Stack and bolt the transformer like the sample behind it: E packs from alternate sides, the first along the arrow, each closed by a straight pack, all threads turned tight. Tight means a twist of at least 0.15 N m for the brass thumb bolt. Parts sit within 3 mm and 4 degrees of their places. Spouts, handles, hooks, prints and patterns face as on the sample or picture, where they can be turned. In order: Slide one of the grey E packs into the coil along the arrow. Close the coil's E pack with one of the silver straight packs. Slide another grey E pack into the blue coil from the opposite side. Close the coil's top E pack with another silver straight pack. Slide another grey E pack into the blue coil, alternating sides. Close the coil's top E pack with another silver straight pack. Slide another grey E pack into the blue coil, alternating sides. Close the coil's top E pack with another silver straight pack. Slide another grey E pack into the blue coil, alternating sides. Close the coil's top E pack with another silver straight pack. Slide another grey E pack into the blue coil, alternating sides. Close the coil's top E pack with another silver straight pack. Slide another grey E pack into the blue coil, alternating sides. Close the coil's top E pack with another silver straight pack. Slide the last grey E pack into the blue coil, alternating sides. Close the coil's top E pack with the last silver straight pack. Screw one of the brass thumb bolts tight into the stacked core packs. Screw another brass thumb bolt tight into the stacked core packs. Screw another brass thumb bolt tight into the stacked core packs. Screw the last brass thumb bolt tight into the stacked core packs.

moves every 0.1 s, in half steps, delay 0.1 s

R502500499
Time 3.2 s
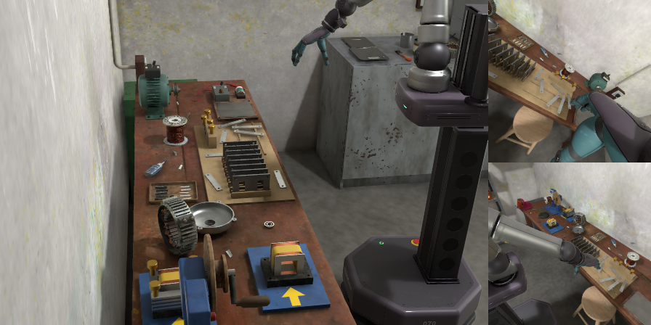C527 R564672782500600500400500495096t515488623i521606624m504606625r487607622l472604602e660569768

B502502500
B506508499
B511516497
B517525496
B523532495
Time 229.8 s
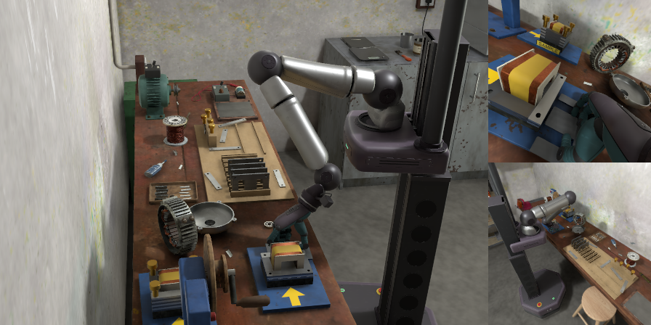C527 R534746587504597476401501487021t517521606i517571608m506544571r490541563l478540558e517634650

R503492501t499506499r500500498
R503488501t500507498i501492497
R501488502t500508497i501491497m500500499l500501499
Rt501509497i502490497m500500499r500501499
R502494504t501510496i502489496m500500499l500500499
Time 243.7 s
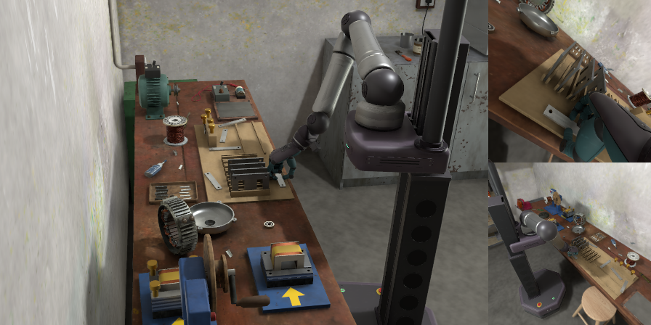C527 R533747692495600500401495485007t517531606i518562608m506543569r490540561l479540555e594626741

hold
Rm500500497r500501497l500501498
hold
hold
R500494500m500501498r500501499l500501499
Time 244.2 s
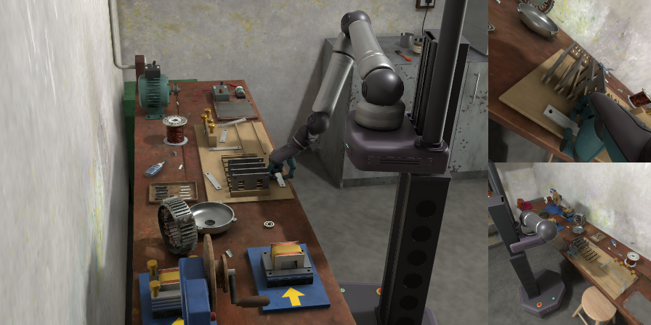C527 R533747692496600500401496485006t517531606i518562608m506543565r490541557l478541552e594626741

R500482500
R501456497
R501430497t500511494m500501499r499501499
R502398499500496500500
R499380494500492500500
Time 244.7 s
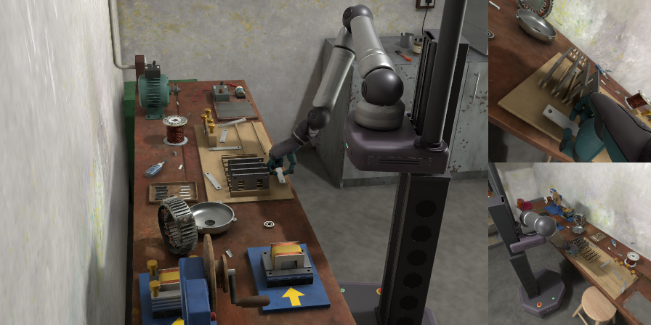C527 R533741692495600500401495485007t518531607i518561608m506545563r490542556l478542551e595619738

R498376468500484500500
R495388436499476498500
R491424399501468497500
R486462374501464497500e422456454
R485488357501460497500e385482465
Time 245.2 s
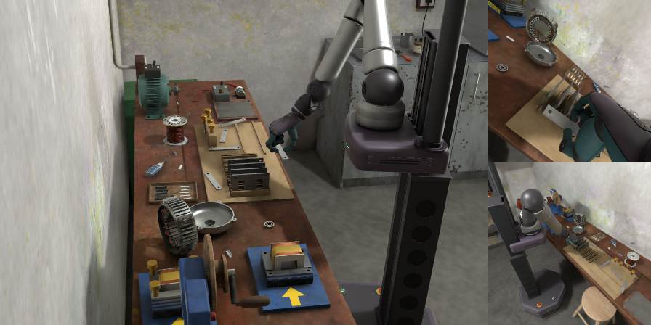C527 R532716683496600499404496472007t518531607i518561608m506545562r490542556l478542551e599592723

R483498354501458497500e371492458
R483500354501456497500e364492444
R485500353501456497500
R485498353501454497500
R484498351501452497500
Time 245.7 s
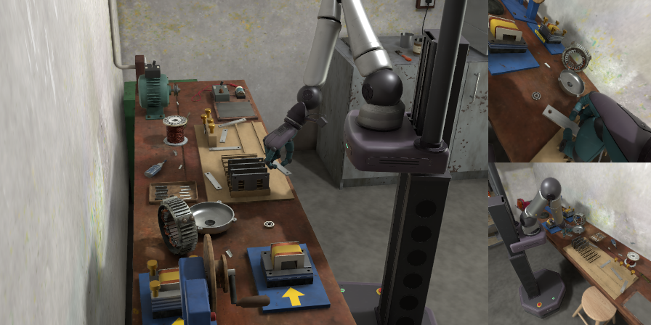C527 R529715651499600500418499443007t518531607i518561608m506545562r490542556l478542551e571589711

R484498351502452499500
R485498353502452499500
R485498353502452499500
R485498353501452497500
R485498353502452499500
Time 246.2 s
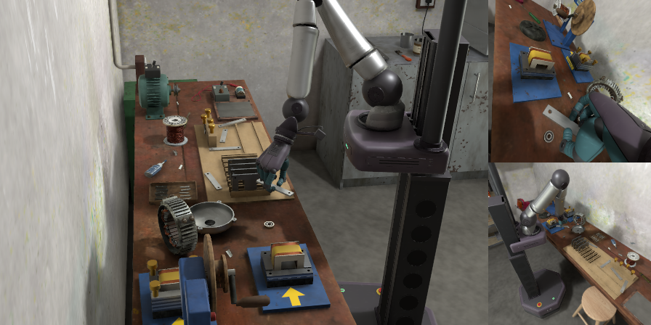C527 R525715618500600502444502417007t518531607i518561608m506545562r490542556l478542551e549588686

R487498352502452499500
R488498354502454499500
R486496355502454499500
R486496355502458499500
R484496355501460502500
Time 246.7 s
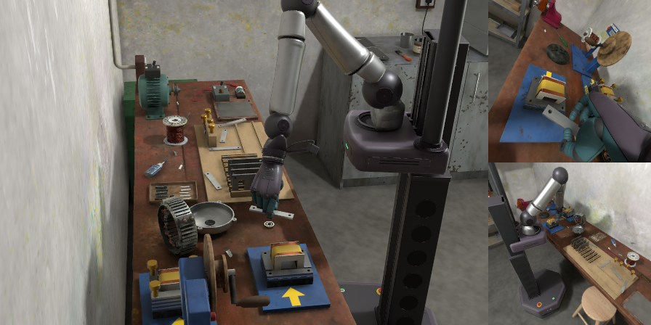C527 R522715584501600504478505403007t518531607i518561608m506545562r490542556l478542551e538591660

R487502356501464502500e479542391
R487510365501466502500e480550395
R491530390500472500500
R493550422500478500500
R497554460500486500500
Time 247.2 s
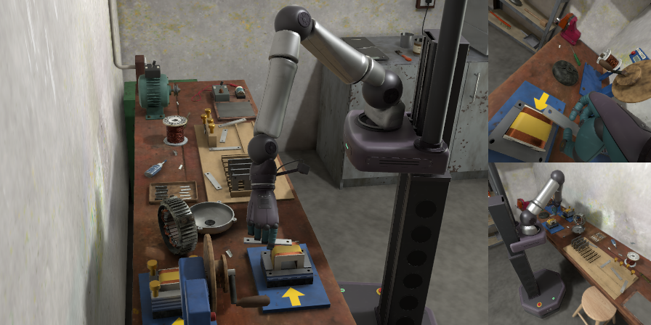C527 R519718553499600506506506400007t518531607i518561608m506545562r490542556l478542551e533601636

R500542485
R502522499t499511493i502488494r500501500
hold
hold
hold
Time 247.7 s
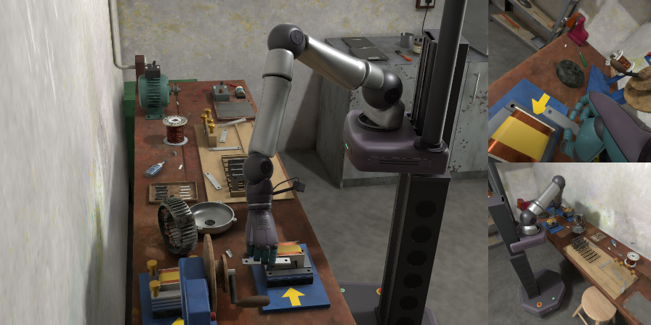C527 R518726548499600506512506401007t517531607i518562608m506545562r490543556l478542551e530609631

R501498502
hold
R505510502505502502500
R513530505514504502500
R518544505520506504500
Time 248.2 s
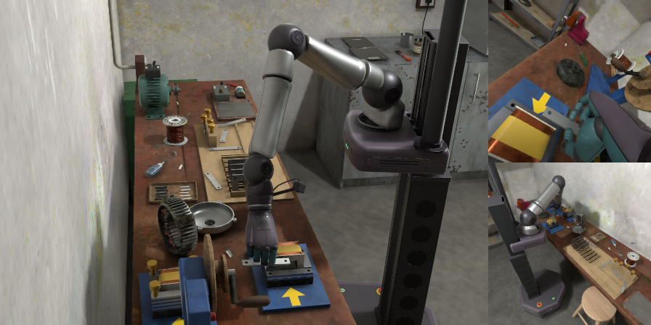C527 R518727548499600508511508401007t516531606i518562609m506545562r490543556l478542551e530609630

R515548504517506503500
R509538505512504503500t500505497i501493497
Rt500499500i500499500
Rt500498500i500502500
Rt500495501i500505500
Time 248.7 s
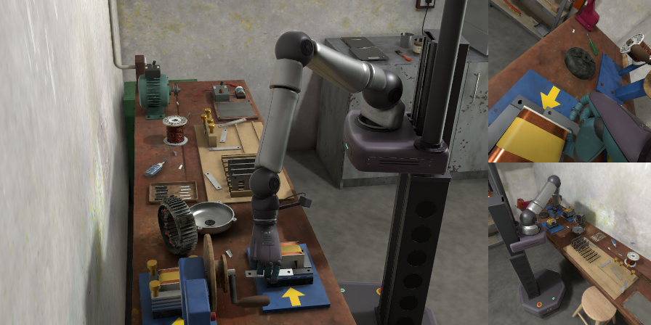C527 R520736549497598518508519402008t516531606i518562609m506545562r490543556l478542551e534611619

Rt500495500i499507499m500499503r500499502l500499501
Rt500497500i499504499m500499506r500498504l500498504
Rr500499503l500499503
Rt501500500m500500506r500499506l501499506
Rm500500506
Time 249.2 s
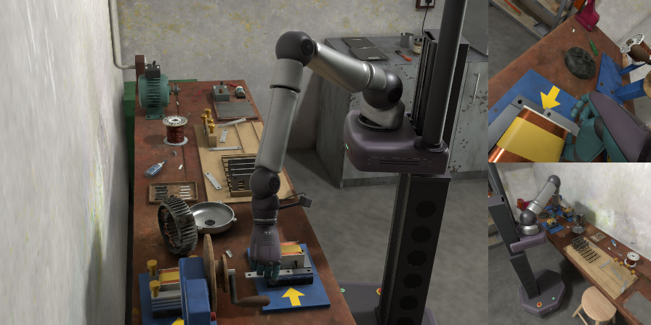C527 R520736549497598519508519402015t516526607i517568608m506544568r490541560l478540555e534611619

Rr500499505
Rm500500503r500500502
Rr500500502l500500501
Rr500500501
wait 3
R503498503
hold
hold
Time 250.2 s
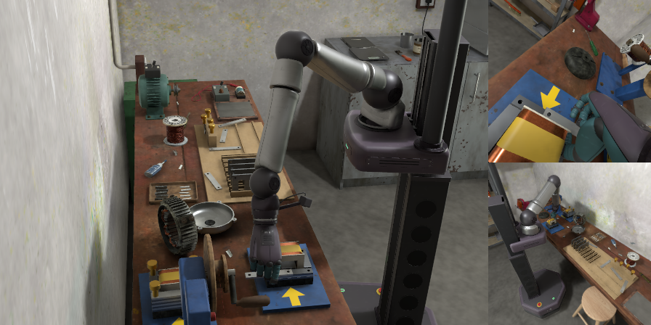C527 R520736549497598519508519402015t517526607i517568608m506544574r490540566l478539560e534611619

R502498504
hold
hold
R502496504493498499500t501505500i501495500
R497492503484498499500
R467490500474496496500t500504500i501495500
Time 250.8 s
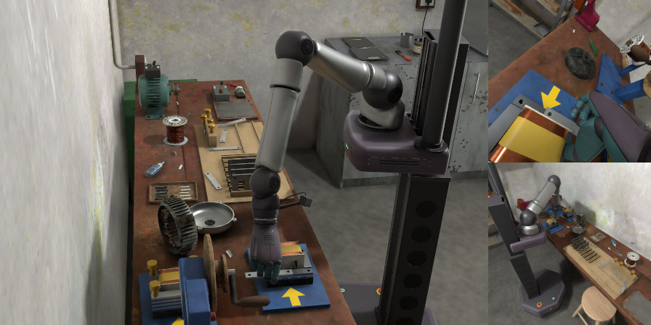C527 R521736550497598518508518402013t517527607i517567608m506544574r490540566l478539560e534611620

R431490494470496496500i501495500
R405492491472496495500i500495500
R403496490479498497500t500502500i500495500
R428502491t500503500
R457508493494500501500t500504500i500498500
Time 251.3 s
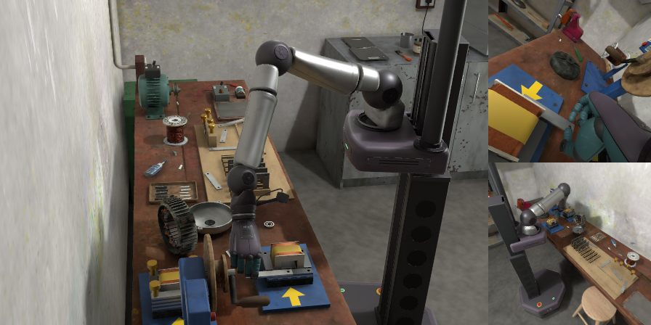C527 R506734547500600498511498401005t517532607i518559608m506544574r490540566l478539560e521624637

R483514497t500504500
R496518500t500503500
R506516504t500500499i500498499
R513510505t500503497i501494497m500500498r500500498l501500498
R518504505t500500499i500498499m499500500r500500499l501500500
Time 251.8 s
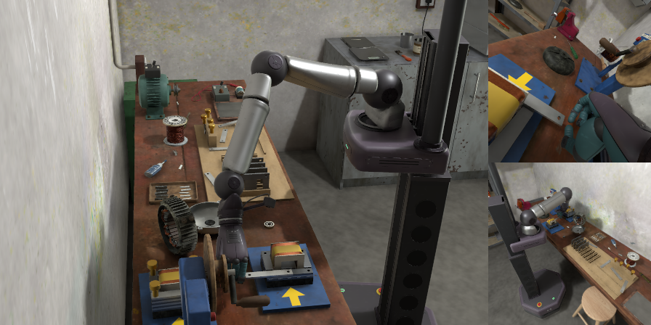C527 R501738546500600496511496401000t518536607i518557608m506544574r490540566l478539560e519630638

R520500504t501505498i501496498m500500498r500500498l501500498
R527498505t500500501i499503501m500500501r500500501l500500501
R535498508
R540496510
R542496509t500499501i500501501
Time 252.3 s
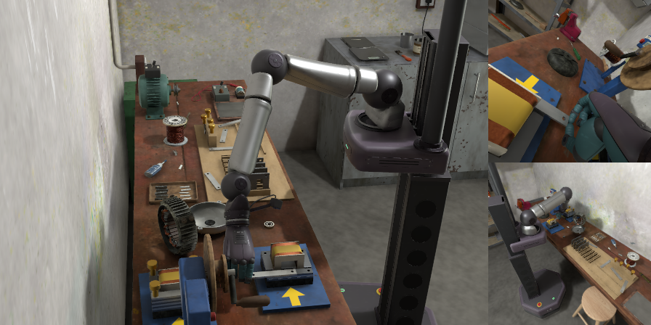C527 R506738547500600496511496401000t518538605i519555607m506544574r490540565l479539559e519629639

R544498509
R541498508
R534498506
R525498506
R515498504
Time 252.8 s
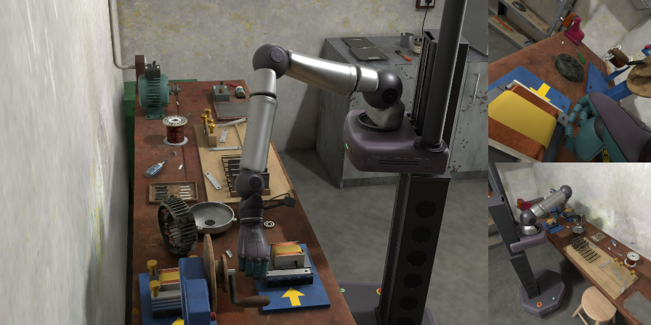C527 R514738549500600496511496401000t518537606i519556608m506544574r490540566l479539560e520625640

hold
hold
hold
R496492500500496500500
R491486495500488500500
R496484482500462500500
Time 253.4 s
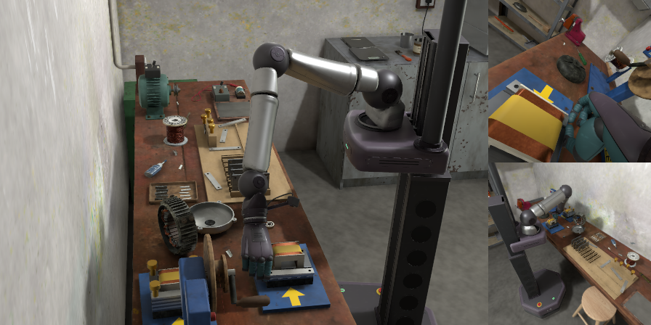C527 R516738549500600496512496401000t517537606i519556608m506544574r490540566l479539560e520625640

R506486471500436500500e494542477
R516488464500416500500
R522490466500410500500
R528494474500408500500
R533498485500410500500
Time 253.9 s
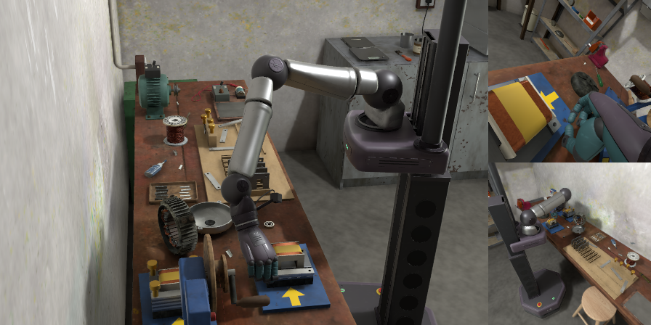C527 R517735543502600496556496417000t518537606i519556608m506544574r490540566l479539560e520633634

R537500494502410499500
R539502500502410499500
R544504504502408499500
R547504507502410499500
R552506512502422499500
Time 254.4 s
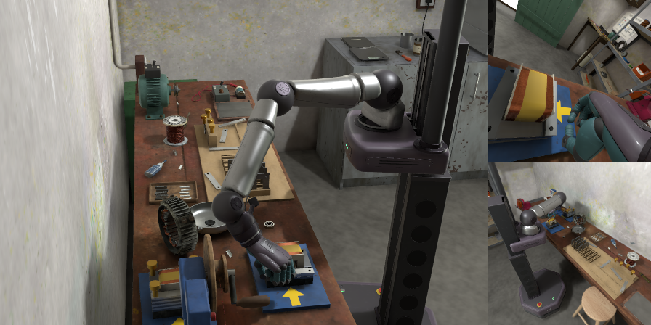C527 R524736541504600499596496473000t518537606i519556608m506544574r490540566l479539560e524644618

R551508516502438499500
R542510520500464500500
R530510522500484500500
R514506525
R505502524
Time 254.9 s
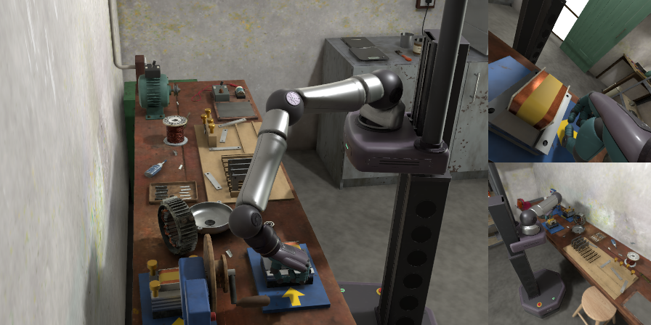C527 R534738544504600501599496515000t518537606i519556608m506544574r490540566l479539560e529646610

R500498520
R500498513
R502498508
R502496504
R503484497
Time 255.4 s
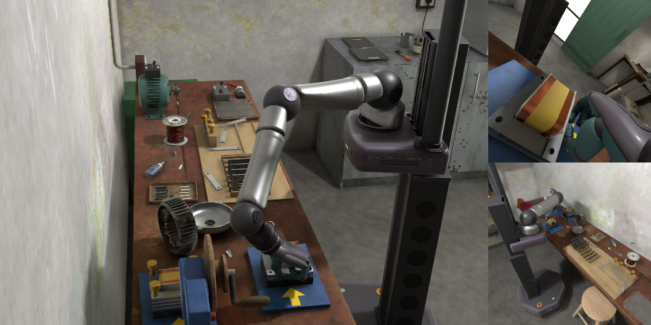C527 R534738547504600501599496515000t518537606i519556608m506544574r490540566l479539560e527645613

R503468488
R504442489
R504420494
R503402501
R503400501
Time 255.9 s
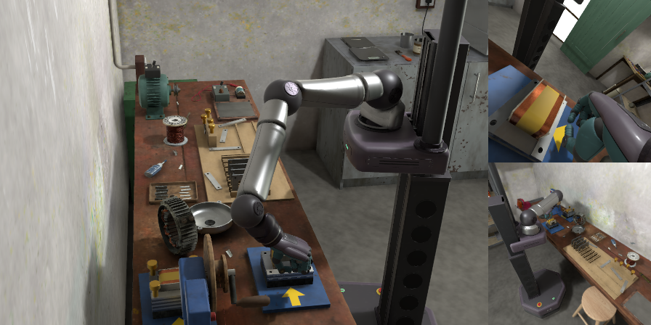C527 R534730546504600501599496515000t518537606i519556608m506544574r490540566l479539560e528639613

R503430503
R503466501
hold
hold
hold
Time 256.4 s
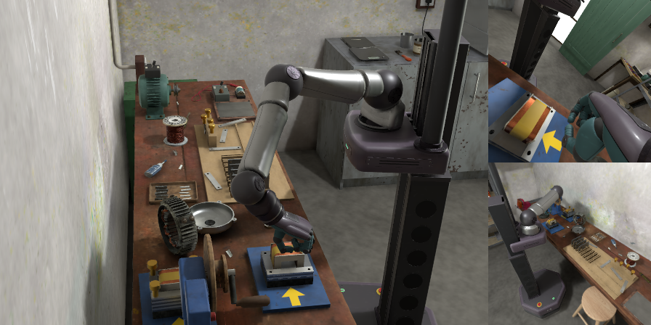C527 R535717546504600501599496515000t518537606i519556608m506544574r490540566l479539560e528631615

Ri500501500
Rt500495506i498510505m500501504r500500501
Rt499473516i497530510m498512524r500499512l501499506
Rt499445511i499555505m497546540r497523541l499506528
Rt497439496i502554497m498576529r494565545l494539544
Rt497458488i505539490m500573507r496582524l490579522
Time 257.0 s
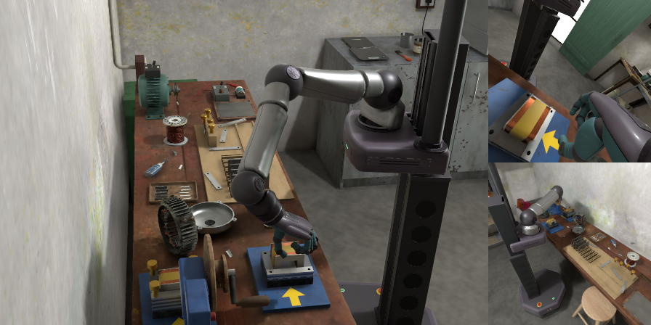C527 R535717546504600501599496515048t517510622i516588619m504558601r490541584l479538570e528631615

Rt498479487i504520491r500560500l491574497
Rt500492493r503525493l497542482
Rt501496496r502513493l501512489
R502498504t501501501i500495504m500495504r501501502l503500501
R499496516501506502500t500505505r500499503l502498502
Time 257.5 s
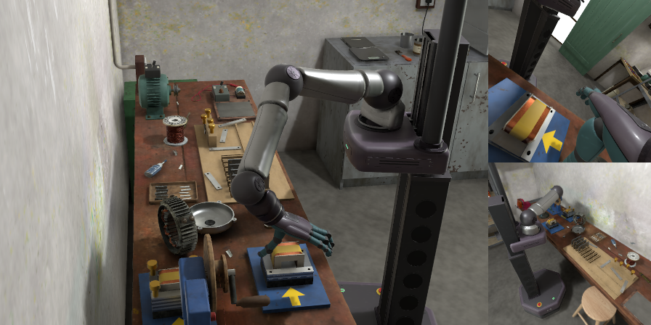C527 R535717546504600501599496515096t515465608i521629608m504630608r487625608l470621589e528631615

R495496533503514501500i500495504m500495504l501499502
R491496561505530502500t500505504i500496504m500496504r500497502l500499501
R486496585508544503500m500497503
R481494603510562507500t500501500i500499500m500499500r500499501
R481494612510574508500t500505503i500496502m500498501
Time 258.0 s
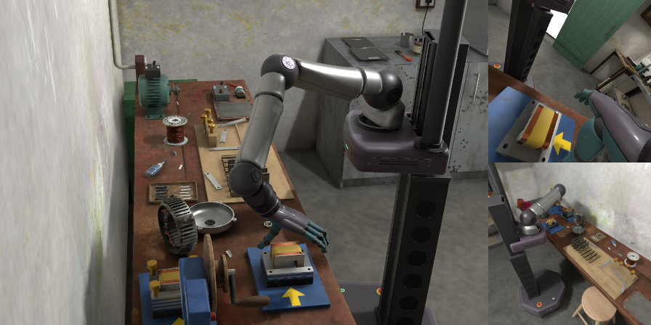C527 R533716554503600503600497500096t515471613i521622614m504623615r488622612l471618591e525626625

R481494612510582513500t500500499i500498501
R482496609510584517500t500506503i500495503m500497502
R484496604507586521500t500511505i500493503m500496501
R485496602505588524500t500514507i500492503m500496501
R484496600507588519500t500511505m500497501
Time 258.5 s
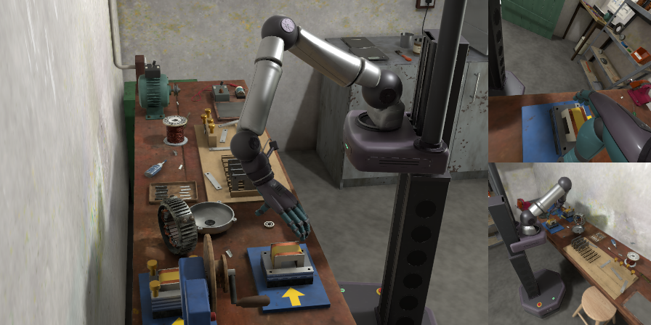C527 R528715579496599511581509442096t515478617i521616617m504619616r488622612l471618591e527606651

R483496598508590512500t500490494i501508496m500504499
R482496594504588505500t500486493
R482496594498586501500
R481496597488584499500
R482496599479580497500
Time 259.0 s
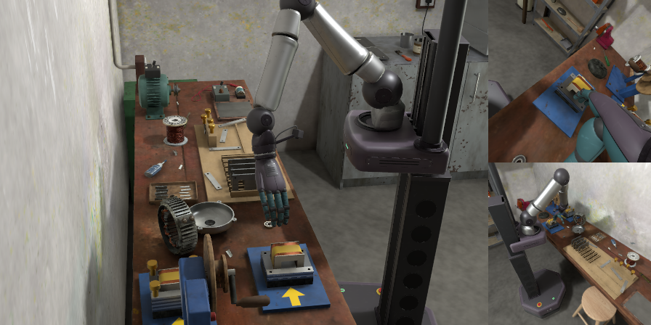C527 R523715600498598518524518405096t515473614i521620614m504621616r488622612l471618591e539591667

R482496599471574494500
R483496598464568493500
R481498603457562489500
R481498608451556485500
R479498613447550480500
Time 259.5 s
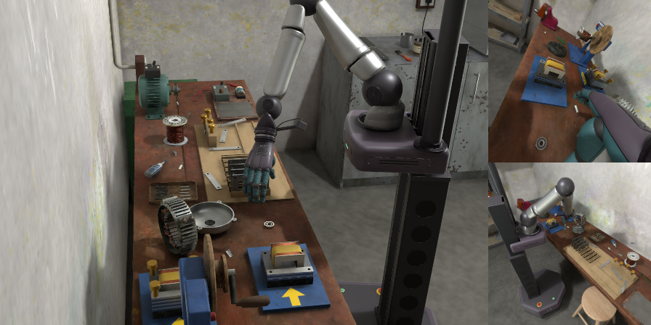C527 R519714621508599493468496405096t515472614i521621614m504622616r488622612l471618591e549598703

R478496616444546475500
R477496618445540470500
R476496621444536464500e593592574
R476500621445530461500e566574547
R477504623447528456500
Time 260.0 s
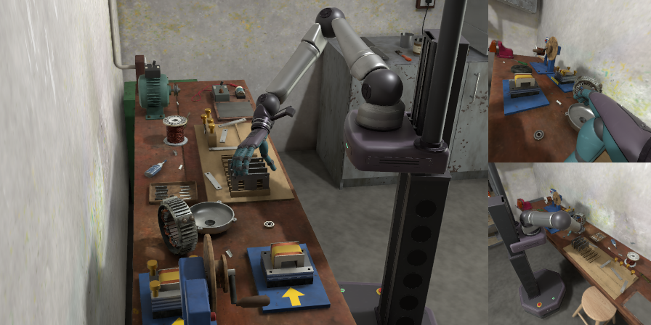C527 R514713645518584449435471430096t515472614i521621614m504622616r488622612l471618591e574624736

R476508625450526455500
R477510627452526454500
R477508632456528456500
R478508633457530460500
R479514633462532465500
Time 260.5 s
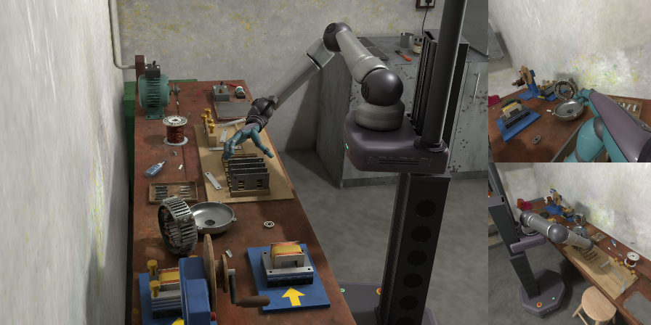C527 R508713672526550417413476458096t515472614i521621614m504622616r488622612l471618591e581637741

R483522627466532469500
R489526600475524479500
R491524568484516485500
R495518533492508493500
R499508512
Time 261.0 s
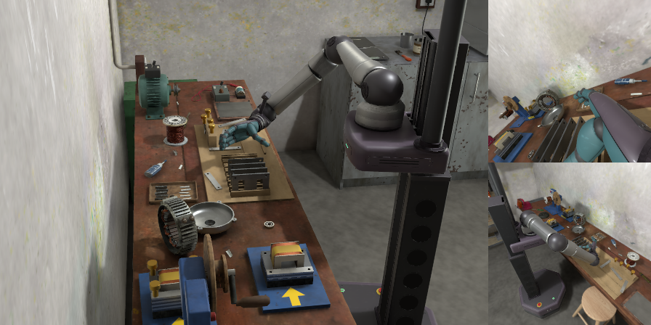C527 R504717697515524404402489482096t515472614i521621614m504622616r488622612l471618591e583648743

hold
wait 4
R502498495
hold
hold
hold
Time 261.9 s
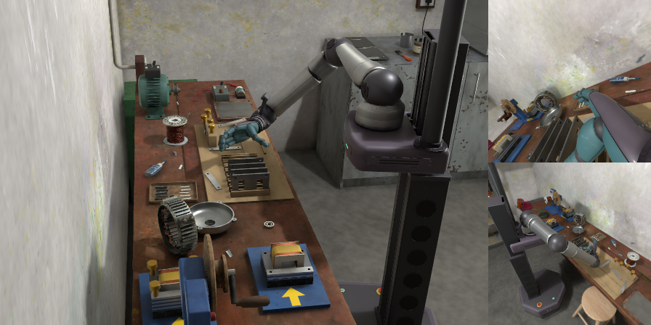C527 R503718699514522404402490483096t515472614i521621614m504622616r488622612l471618591e583649743

R503506488t500501501i500499501m500499501r500499501l500499501
R504516476t500503502i499500500m500499500
R507530462t500501500i500501499
R507538453t500504501i500499500m500499500
R509546452t500508503i500497502m500498501
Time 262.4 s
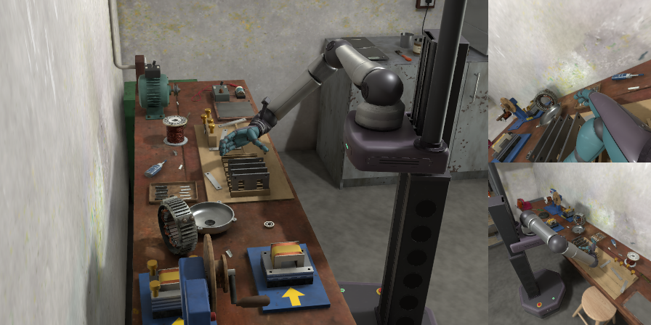C527 R504721694514522404402490483096t515475615i521621614m504621616r488621613l471617592e583651743

R508550459t500498499i500499501m500500501
R505542473
R502530486m500501500
hold
R501506497t500499500
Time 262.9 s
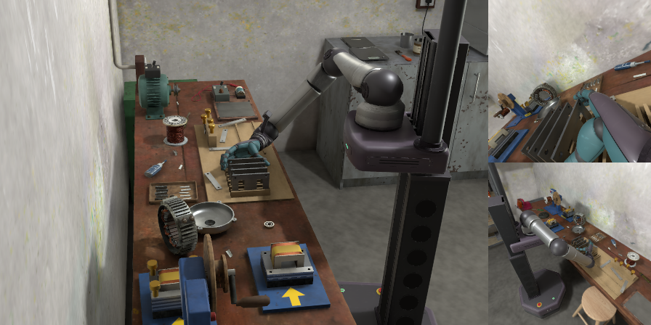C527 R505731688514522404402490483096t515474615i521619615m504620617r488621613l471617592e582658742

R502500499
Rt500503502i500496503m500494504r500493505l501497503
Rt500512507i500490507m500489507r500489507l501491508
Ri500490507m500495504r500493504l500491508
Rt500504503i500502498m500495503r500495503l500495504
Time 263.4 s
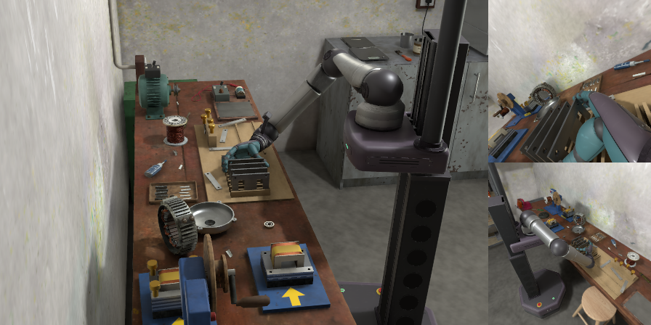C527 R505731688514522404402490483096t515477617i521617618m504613622r488613618l472611597e581659742

Rt501500498i500496501m500500499r500497502l500497502
Rt501503499i500494502m500499499
Rt501503500i500493503m500500499r500497501
R501498502t499505502i500494503m500498501r500497501l500499501
R502496504t499505502i500494503r500497501
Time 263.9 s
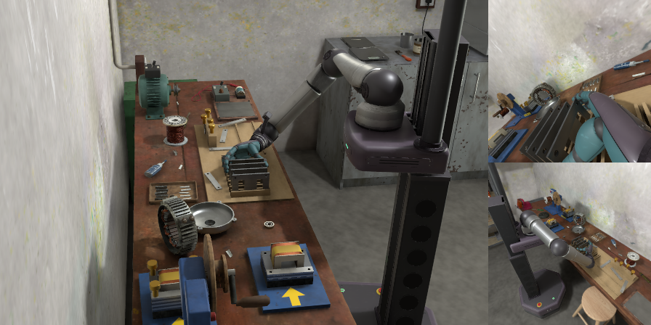C527 R505731688514522404402490483096t516479617i521615619m504611622r488610621l472607601e582659742

R501486502t499506502i500494503m500498501
R502478499t500507503i500492504m500498501l500498501
R502478499t501507503i501491504m500498501r500497501
Rt502508503i501490504m500497501r501496501
hold
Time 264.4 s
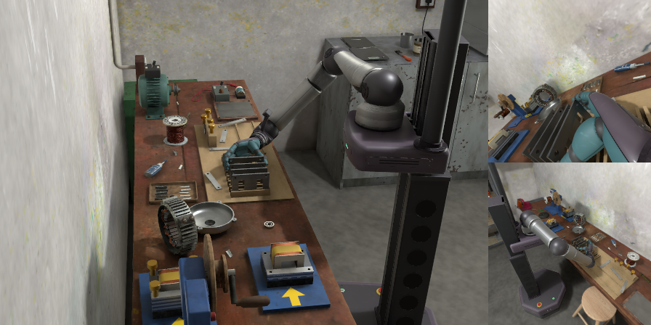C527 R505729688514522404402490483096t514481619i521615619m504610623r487610621l472604602e582657742

R500496500
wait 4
Rt499507502i501489504
R503498501
hold
hold
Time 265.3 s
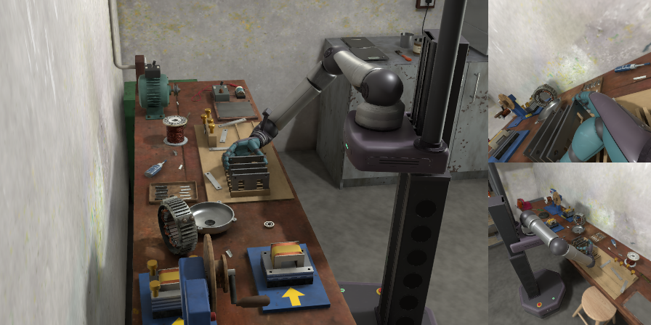C527 R505728689515522404402490483096t514481619i521615619m504609623r488609621l472604602e582657742

hold
R502474499
R501452502503500501500
R499450512510500502500
R494468525517500503500
R489486543526500504500
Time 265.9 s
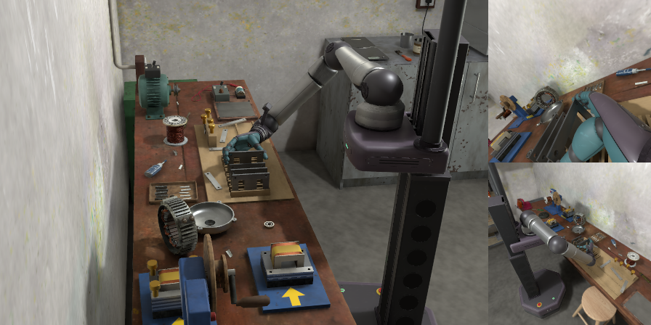C527 R504723690514524404402490483096t514481619i521614619m504609623r488610621l472604602e583651743

R485496558533500505500
R484502565540500506500t501507502i500490504r500496501
R484508565543500507500
R485512553545500508500
R489516538545500508500
